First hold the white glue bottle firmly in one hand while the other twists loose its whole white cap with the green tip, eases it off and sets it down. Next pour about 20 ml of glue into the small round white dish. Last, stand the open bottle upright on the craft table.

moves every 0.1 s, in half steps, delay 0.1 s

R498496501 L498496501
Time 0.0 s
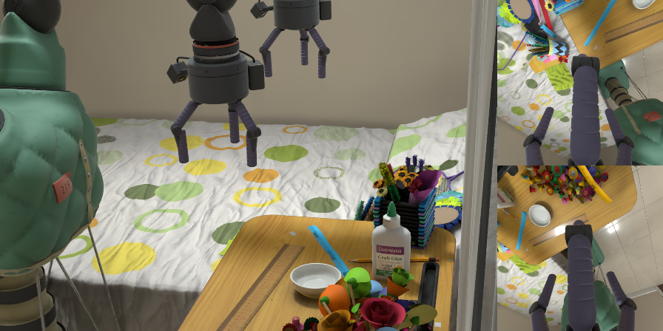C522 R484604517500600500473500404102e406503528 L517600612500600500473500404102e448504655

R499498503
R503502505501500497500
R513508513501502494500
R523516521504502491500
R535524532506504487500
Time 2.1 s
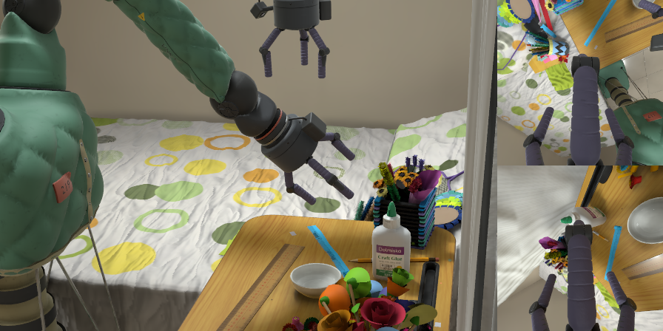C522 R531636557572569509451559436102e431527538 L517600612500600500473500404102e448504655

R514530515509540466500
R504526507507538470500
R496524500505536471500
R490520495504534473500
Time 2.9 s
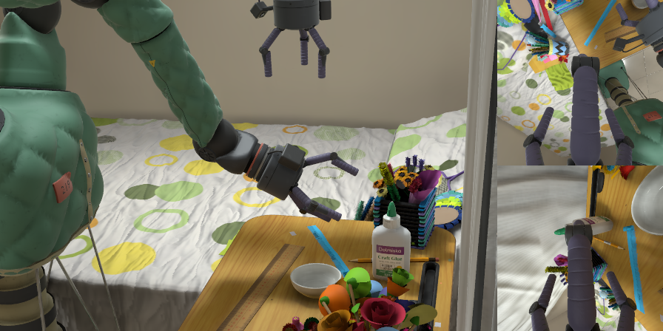C522 R531644557588544481452577459102e439541547 L517600612500600500473500404102e448504655

R480506491497518488500
R482504495498514489500
R488502496497510492500
R491498496
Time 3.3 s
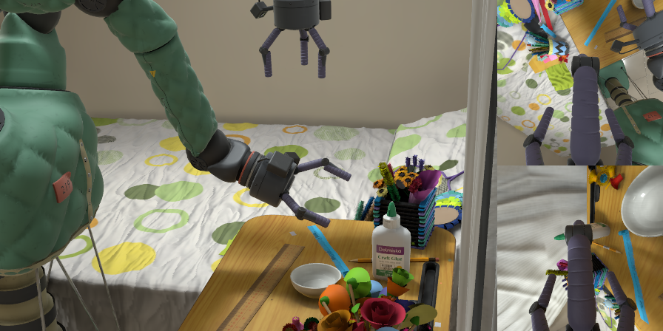C522 R528646556588539473453580462102e441544549 L517600612500600500473500404102e448504655

hold
hold
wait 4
R497494499
hold
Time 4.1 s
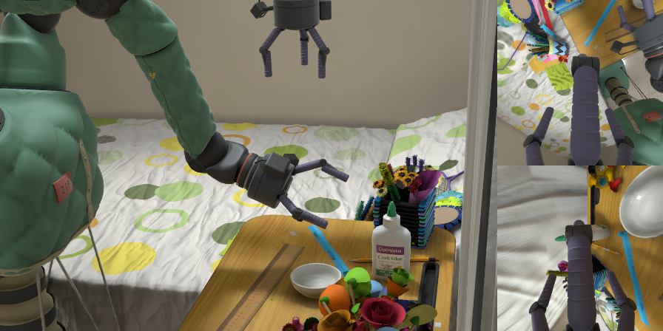C522 R527646556588538471453580462102e441545549 L517600612500600500473500404102e448504655

hold
hold
R514508496502500499465
R531522492
R547534489
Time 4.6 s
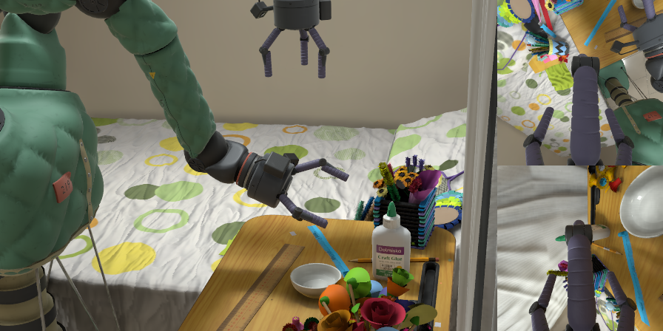C522 R528646555588538471454580462102e441546549 L517600612500600500473500404102e448504655

R555540486
R560542486
R557542485
R556538483
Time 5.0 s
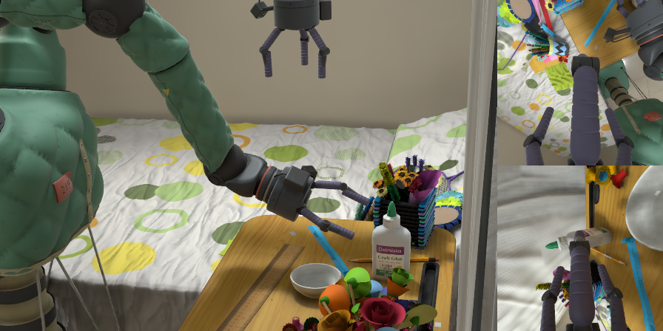C522 R538653553588538471454580463067e445556550 L517600612500600500473500404102e448504655

R554534484
R551530484
R545526485
R541522486
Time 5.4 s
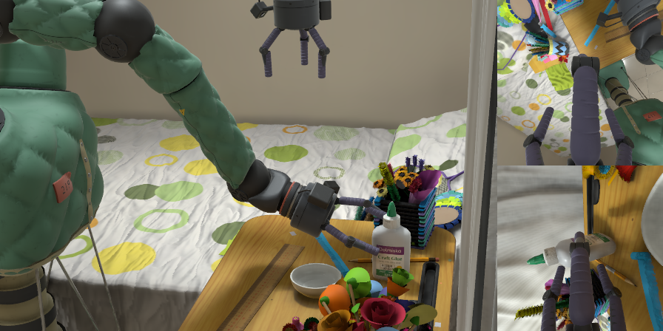C522 R547659551588538471454580463067e447565550 L517600612500600500473500404102e448504655

R535518487
R523512492
hold
hold
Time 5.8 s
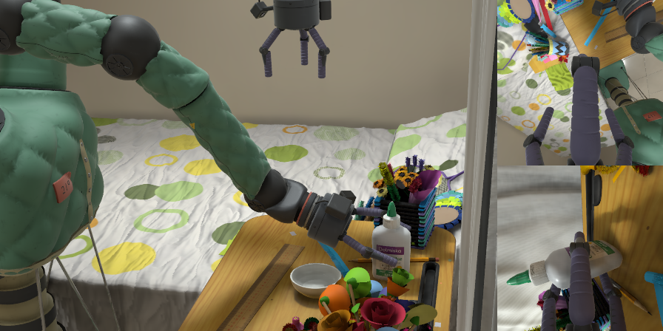C522 R553663549588538472454580463067e448570551 L517600612500600500473500404102e448504655

R497496499499498498460
R497496499499498498460
R497496499500500500460
hold
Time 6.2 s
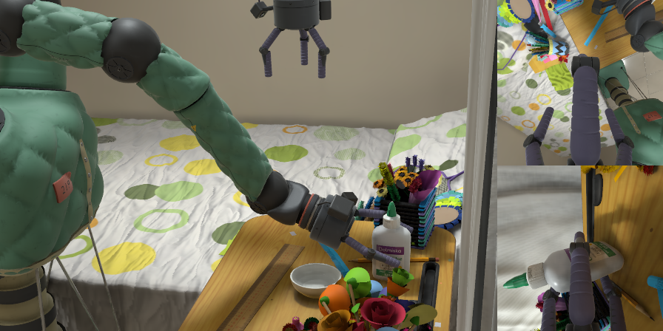C522 R553663549588537472454580462067e448570551 L517600612500600500473500404102e448504655

hold
R498496501500500500460
R498498501500500500460
R498496501499500498490
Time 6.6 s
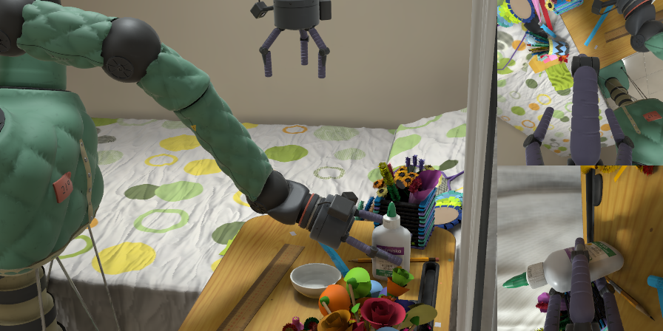C522 R553663549588538472454580463046e448570551 L517600612500600500473500404102e448504655

R497496499499500498490
R497496499500500500490
R497494499
R497476499
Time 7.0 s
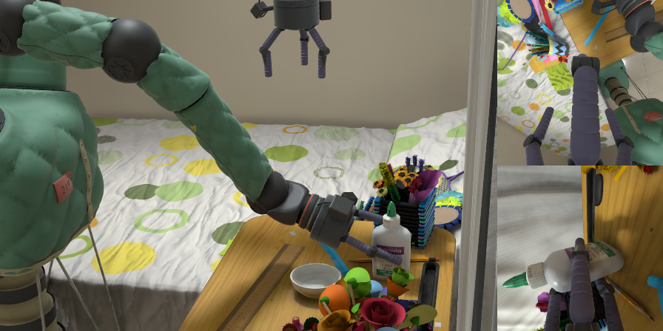C522 R553663549588537472454580462046e448570551 L517600612500600500473500404102e448504655

R498456501
R500438500
R499436498
R499452498
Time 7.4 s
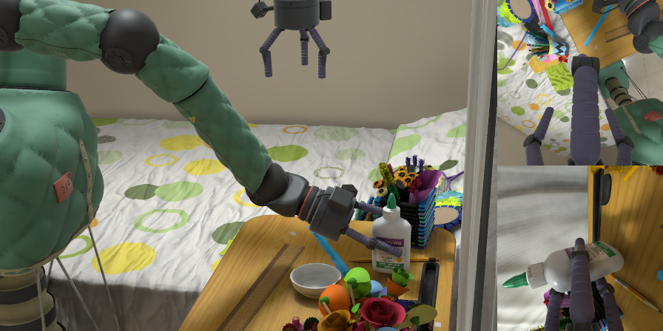C522 R553658549588537472454580462046e447565551 L517600612500600500473500404102e448504655

hold
hold
hold
hold
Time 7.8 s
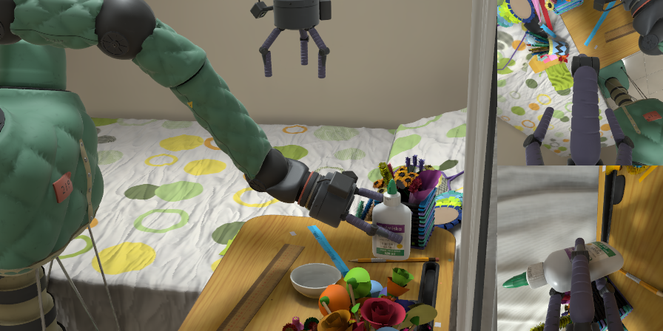C522 R553653549588538472454580462046e447561550 L517600612500600500473500404102e448504655

hold
R486486504499492498500 L501500490499522498460
R474476512497482495500 L503504479499546498460
R461466518494470494500 L506508465500578496460
R453464523491460494500 L510512453498600494500
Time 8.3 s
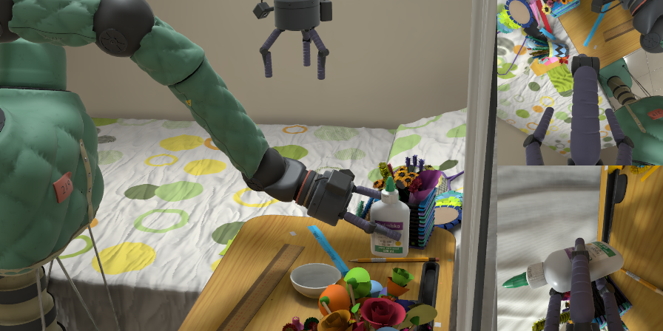C522 R551650550590536476457580459046e445557547 L517601610500600500459500409102e449505654

R452470526490454492500 L512516440497616492500
R452480529490450492500 L514520429499626491460
R456492528490448492500 L518522424501630490470
R458498527490448492500 L518524420502634489500
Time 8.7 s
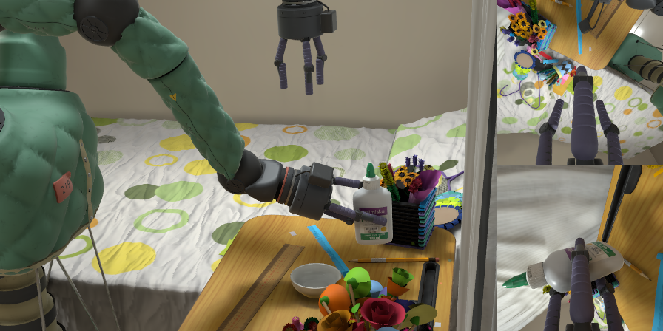C522 R544646554595532498472579446046e441553539 L520604601503600498412502453062e452509647

R462502526490448492500 L518526417502634489500
R466502524490452492500 L518526417504634488500
R471502518491460494500 L518526417504634488500
R476502515494468494500 L519526419506634487500
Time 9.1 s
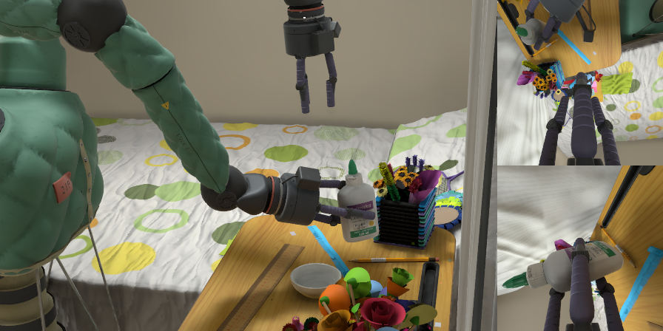C522 R539647558594529520490577437046e438553533 L523608589506600496402507517046e454513641

L518526420506634487500
R492498505499490498500 L519524422507634486500
L518522424509632485500
R497496502 L516520428511632484500
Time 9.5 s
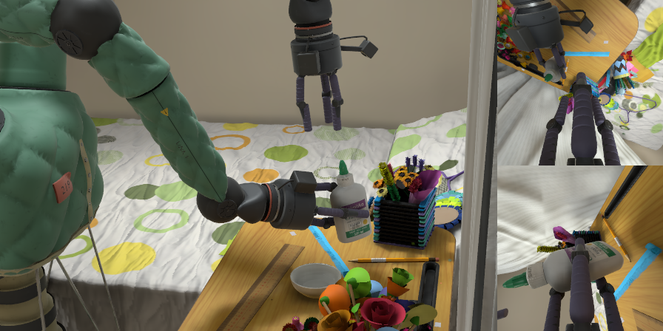C522 R536647559591527532500575434046e437555529 L526613575509599494442510581046e457520631

L514520436511628484500
L512516445511622484500
R498496501 L509512459509606485500
L507508470509586487500
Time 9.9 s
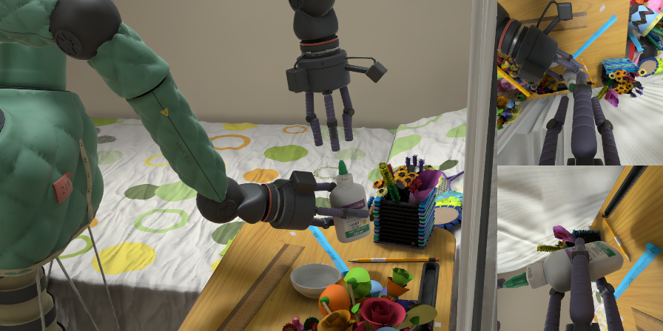C522 R536647559591527532501575434046e437555529 L529617563513599492520505598046e459528622

L504504483505554492500
L500500493502528496500
hold
hold
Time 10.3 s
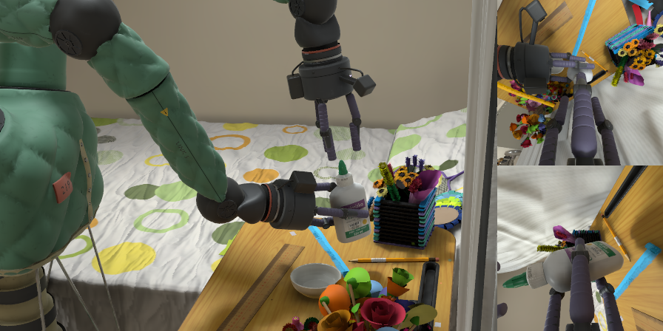C522 R536647559591527532501575434046e437555529 L530618560515598491548501588046e459529621

hold
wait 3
R499496503 L496494505
hold
hold
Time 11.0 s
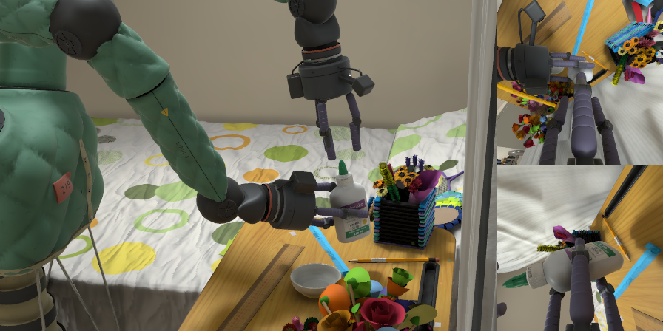C522 R536647559591527532501575434046e437555529 L530618560515598490549501587046e459529621

hold
hold
L500514500500500500497
L503532498
L505550497
